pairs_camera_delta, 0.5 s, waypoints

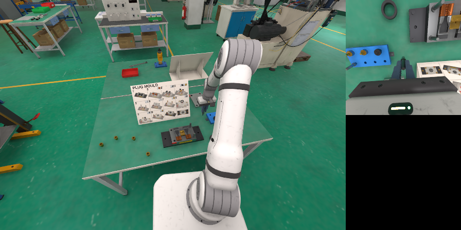R 221 -34 892, 1 64 77, -98 17 -13, 11. Base. Camera 1601, 0 -65 -76

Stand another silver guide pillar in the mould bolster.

position x=-186 y=+61 z=-56 rotation rx=-0.1 ry=-0.4 rz=+0.3 grip=-11 | base forward=+0 left=+0 turn_left=+0.0
